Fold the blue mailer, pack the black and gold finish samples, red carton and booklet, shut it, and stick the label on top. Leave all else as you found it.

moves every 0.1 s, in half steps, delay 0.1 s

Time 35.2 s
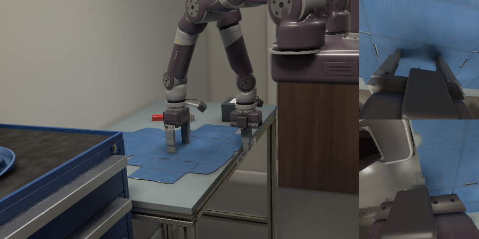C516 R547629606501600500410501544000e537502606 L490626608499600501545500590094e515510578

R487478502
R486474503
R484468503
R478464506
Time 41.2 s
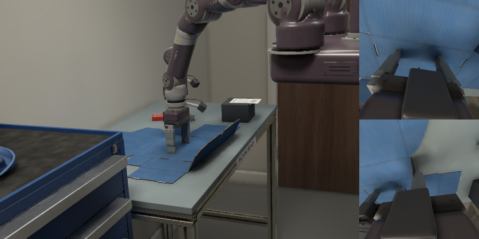C516 R487611645499600498543502590000e535506629 L490626608499600501544500590094e515510578

R477524449482500509500
R481536461482498509500
R487540473484498508500
R491536482487500506500
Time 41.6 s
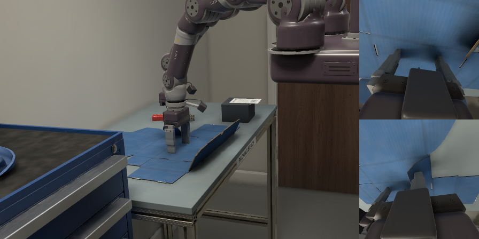C516 R483618636494599486542515589000e534514628 L490626608499600501544500590094e515510578

R496522491493500504500
R499508498
R500502500499500503500
hold
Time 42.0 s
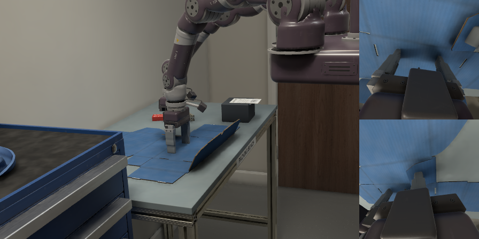C516 R483621635491598483542519589000e535517629 L490626608499600501544500590094e515510578

hold
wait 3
R498502501
hold
hold
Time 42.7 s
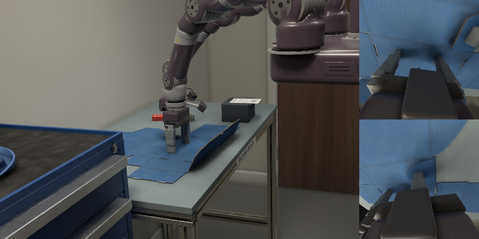C516 R482621635491598483542519589000e535517629 L490626608499600501544500590094e515510578

hold
R504482509504500498500
R509464518507500496500
R513450527511500495500
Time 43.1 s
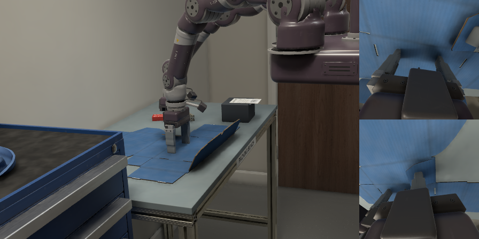C516 R483619637492598484542518589000e535513629 L490626608499600501544500590094e515510578

R519444533513500494500 L505518493
R523440542514500493500 L507490492
R527440545516504492535 L507458492
R538452528516518497500 L503418496501498502500
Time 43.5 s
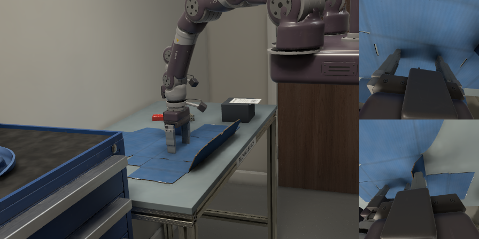C516 R487607645496600494543507590000e536499631 L490624607500600500545500589094e516506578

R555470507511532504500 L508402489501492502500
R564486489508544512500 L513418476504480505500
R565496479505554515500 L516444461506466508460
R567500474500556518500 L520470446511452508460
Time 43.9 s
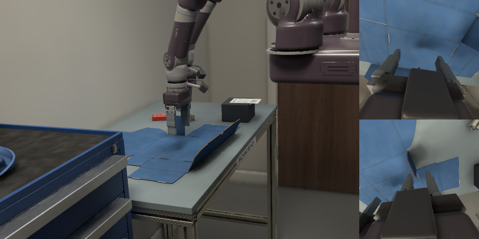C516 R498602646491599503566504575035e541486629 L492607604496600503535499594093e518487574

R567502474498556519500 L524488435517440507460
R569502477495556518500 L526498427519436506481
R568502475494554519500 L527500424519436506500
R568502475495554518500 L528500426519436506500
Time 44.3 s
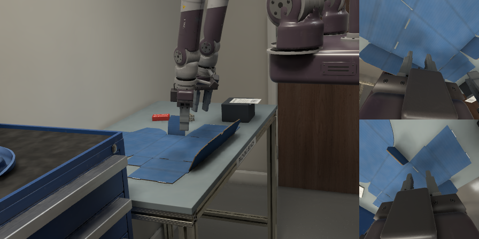C516 R513602641479597508590516541035e546480628 L497604590488599512491487599035e519480566

R568500475497556517500 L527500424518436505500
R571502476503556514500 L527500424514434506500
R571502476506558513500 L527500424508432512500
R571502476511560513500 L526500422503430516500
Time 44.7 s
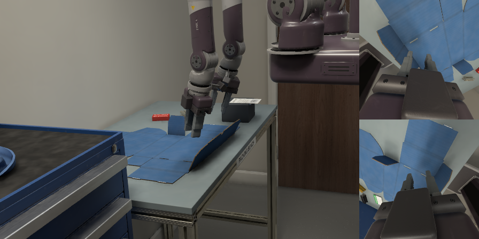C516 R528603635472594518596528501035e548479622 L502604574476596516446473580035e520479562

R569502477514560511500 L527500424501430520500
R562500481512550510500 L525500434495438522500
R550500484507538510500 L521500447491448522500
R528500493505522506500 L513500471492470515500
